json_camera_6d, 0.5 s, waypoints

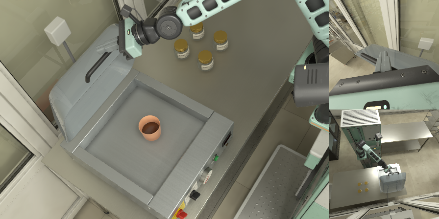R -185 -176 1129, -90 27 35, -7 -87 49, 0. Camera 1469, -12 -48 -87
{"arm": {"position": [-0.185, -0.176, 1.129], "rotation": [-0.434, -0.418, -0.798, -0.072, -0.867, 0.493], "gripper": 0.000}}

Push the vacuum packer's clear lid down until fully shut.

{"arm": {"position": [-0.087, -0.096, 1.145], "rotation": [-0.500, -0.403, -0.766, -0.050, -0.870, 0.490], "gripper": 0.000}}
